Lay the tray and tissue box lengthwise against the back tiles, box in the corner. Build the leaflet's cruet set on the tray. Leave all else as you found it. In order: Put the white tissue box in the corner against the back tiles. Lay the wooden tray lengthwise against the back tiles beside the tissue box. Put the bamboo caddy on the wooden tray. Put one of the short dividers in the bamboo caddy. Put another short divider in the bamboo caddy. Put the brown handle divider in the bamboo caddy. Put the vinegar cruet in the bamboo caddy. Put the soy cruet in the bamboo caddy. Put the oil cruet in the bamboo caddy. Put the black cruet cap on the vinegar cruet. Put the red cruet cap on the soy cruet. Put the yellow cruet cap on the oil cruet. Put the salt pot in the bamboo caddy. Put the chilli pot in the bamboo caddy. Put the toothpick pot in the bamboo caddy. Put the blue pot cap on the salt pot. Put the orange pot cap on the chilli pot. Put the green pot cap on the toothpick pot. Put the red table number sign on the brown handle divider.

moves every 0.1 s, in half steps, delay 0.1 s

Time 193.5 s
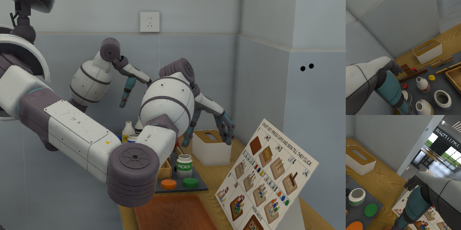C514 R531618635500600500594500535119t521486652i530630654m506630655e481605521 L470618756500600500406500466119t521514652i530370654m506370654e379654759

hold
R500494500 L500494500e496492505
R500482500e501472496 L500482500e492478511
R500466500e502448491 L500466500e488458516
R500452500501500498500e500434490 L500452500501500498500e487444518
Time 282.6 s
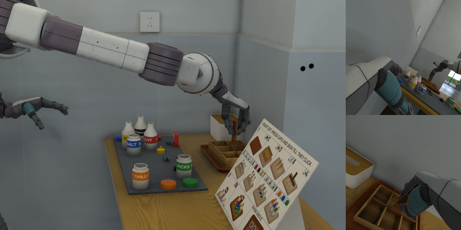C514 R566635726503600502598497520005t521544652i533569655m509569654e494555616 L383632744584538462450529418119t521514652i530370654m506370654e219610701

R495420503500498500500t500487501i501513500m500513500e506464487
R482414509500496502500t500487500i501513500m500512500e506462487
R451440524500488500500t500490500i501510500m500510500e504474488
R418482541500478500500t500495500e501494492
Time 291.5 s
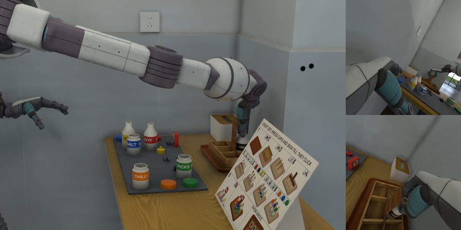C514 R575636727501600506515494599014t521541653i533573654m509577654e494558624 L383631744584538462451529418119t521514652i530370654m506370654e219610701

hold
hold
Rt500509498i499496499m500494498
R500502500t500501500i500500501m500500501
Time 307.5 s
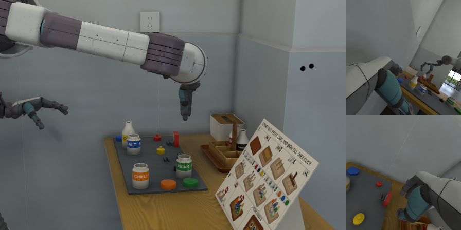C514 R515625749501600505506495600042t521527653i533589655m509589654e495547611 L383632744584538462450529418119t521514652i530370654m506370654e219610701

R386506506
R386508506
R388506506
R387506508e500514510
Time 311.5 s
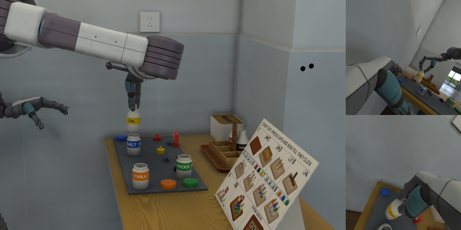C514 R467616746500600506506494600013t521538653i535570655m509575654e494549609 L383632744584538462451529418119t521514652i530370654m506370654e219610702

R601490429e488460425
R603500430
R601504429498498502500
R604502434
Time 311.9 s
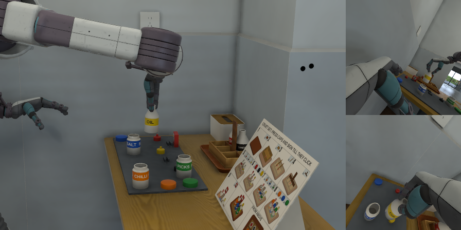C514 R486614733500600506506494600013t521538653i534570655m509575654e492542593 L383632744584538462450529418119t521514652i530370654m506370654e219610701

R605502438498500500500
R608504445
R611502451e491490478
R614502458e497494491
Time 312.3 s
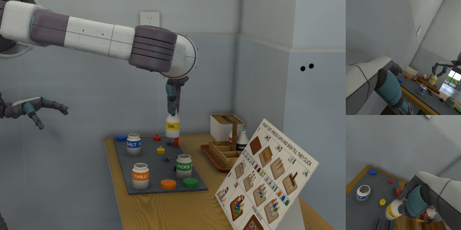C514 R508614721500600505506495600013t521538653i534570655m509575654e489540583 L383632744584538462451529418119t521514652i530370654m506370654e219610701

R618502463e500498500
R619506469e506506513
R621500477e508508526
R620502483e512510536
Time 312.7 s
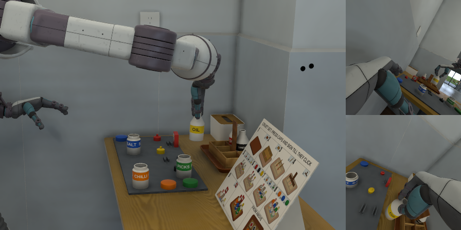C514 R532615714500600505506495600013t521538653i534570655m509575654e489540583 L383632744584538463451529418119t521514652i530370654m506370654e219610701

R622502488e515514547
R621506489e517516557
R621502493e519518568
R621500493e518516578
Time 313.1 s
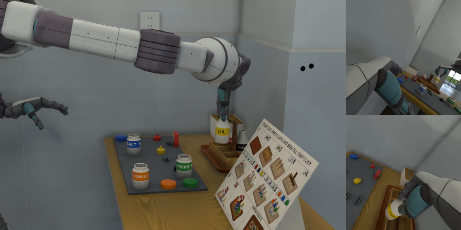C514 R556616711499600505506495600013t521538653i534570655m509575654e492543592 L383632744584538463451529418119t521514652i530370654m506370654e219610701

R614508494e518518586
R588520496e512520575
R555538497e507524558
R525538498e501518531
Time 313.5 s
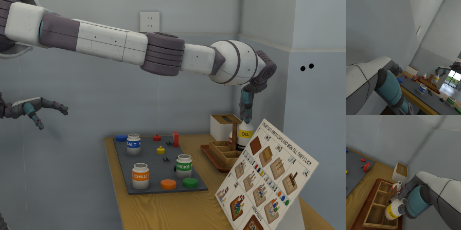C514 R576619710499600505506495600013t521538653i534570655m509575654e495546608 L383632744584538463450529418119t521514652i530370654m506370654e219610701

R508526499
R498518500
R498512500t505522493
hold
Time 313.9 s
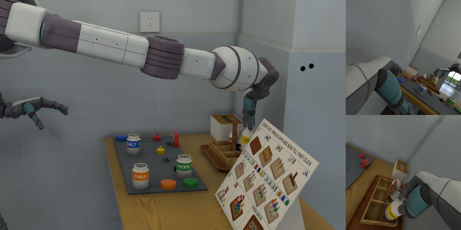C514 R578624710500600505506495600013t521538653i534570655m509575654e495549613 L383632744584538462451529418119t521514652i530370654m506370654e219610701

hold
R500500502
hold
hold
R504516503
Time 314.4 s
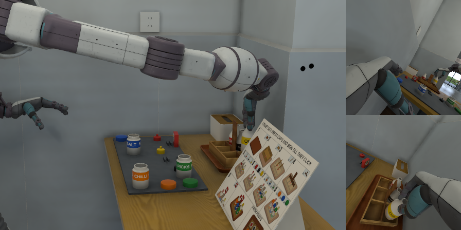C514 R578624710500600505506495600013t522538653i534570655m509574654e495550613 L383632744584538462451529418119t521514652i530370654m506370654e219610701

R505534505
R505550505
R504550503
R500542500
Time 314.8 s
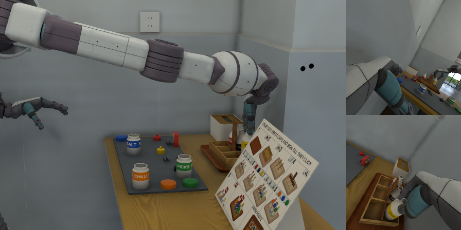C514 R579629711500600505506495600013t522538653i534570655m509574654e495553616 L383632743584538462450529418119t521514652i530370654m506370654e219610701

R498530498
hold
R498504500
hold
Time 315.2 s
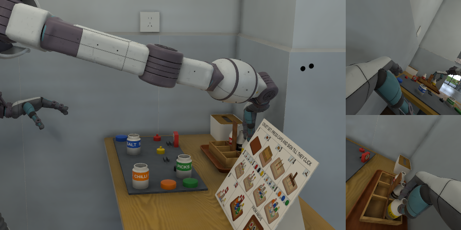C514 R579636711500600505506495600013t522538653i534570655m509574654e494556618 L383631744584538463451529418119t521514652i530370654m506370654e219610701

hold
Rt502517495i498490496m499493497
R500500500t501506499i499497499m500498499
Rt500499500i500501500m500501500
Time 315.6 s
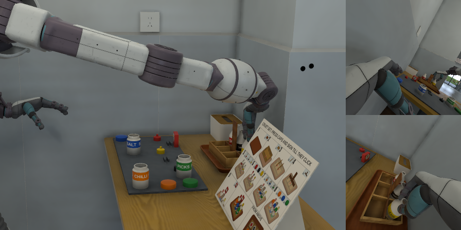C514 R579636711500600505506495600014t522538653i534570655m509574654e494556618 L383632744584538462451529418119t521514652i530370654m506370654e219610701

R500494500
R502474502t500499500i500501500m500501500e505482495
R500446500m500501500e507468485
R494416497t500498500i500503500m500503500e505456466
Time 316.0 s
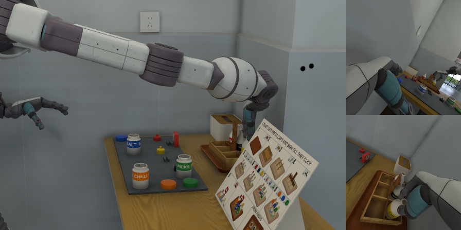C514 R579634711500600505506495600018t522536654i534573655m509576654e494555617 L383632744584538462450529418119t521514652i530370654m506370654e219610701

R481406491t500495499i500508499m500507500e503454448
R450442482500510502500t500492499i500513499m500510500e494462414
R420486471500518502500t500490499i500514499m500512500e484468388
R399520463498524502500t500489500i500513500m500512500
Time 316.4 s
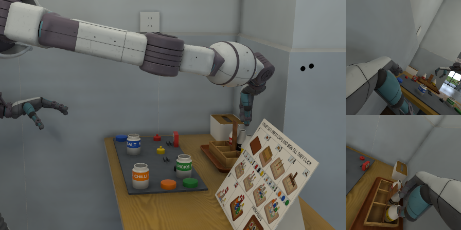C514 R573619709500600504510496599032t522531653i534582654m509584654e495547607 L383632744584538462451529418119t521514652i530370654m506370654e219610701

R393528462500524502500i500509500
R390530464500524502500t500497500m500504500
R390532464500522502500
R392530466498522502500t500501500
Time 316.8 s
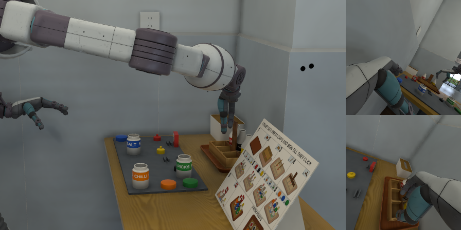C514 R554624702501600503525497597050t522522653i534592654m509594654e489542584 L383632743584538462450529418119t521514652i530370654m506370654e219610702

R392532464498524502500
R392530464498524502500
R393530462500524502500
R396532465498526502500e473490453
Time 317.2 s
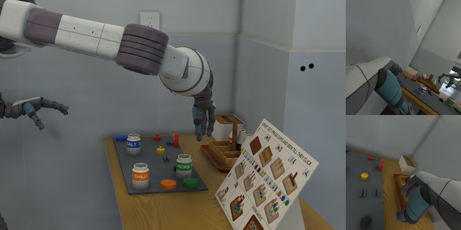C514 R530631694501600502542498591050t522523653i534593654m509594654e483539570 L383632744584538462450529418119t521514652i530370654m506370654e219610702

R404540466497526504500
R427558476498518502500
R452580484
R479580494
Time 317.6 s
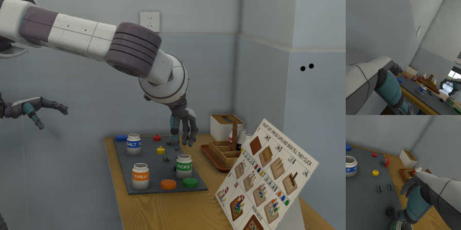C514 R513640687501600500554499584050t522523653i534593654m509594654e478539562 L383632743584538462450529418119t521514652i530370654m506370654e219610702

R494562499
R500534500
R500516498
hold
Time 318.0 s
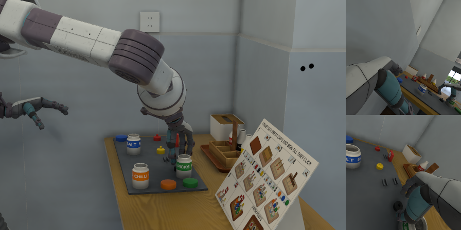C514 R511651687500600500554500584050t522523653i534593654m509594654e479543564 L383632744584538462450529418119t521514652i530370654m506370654e219610701

hold
hold
hold
R500516500t500503500i500497500m500497500
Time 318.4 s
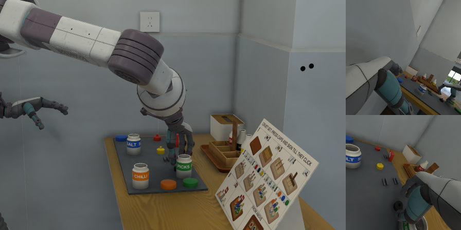C514 R511651687500600500554500584050t522523653i534593654m509594654e479543565 L383632744584538462451529418119t521514652i530370654m506370654e219610701

R498532502500502500500t500504500i500495500m500496500
R496542501t500504500m500496500
R500536500t500504500i500496500m500496500
R500524498i500496500m500496500
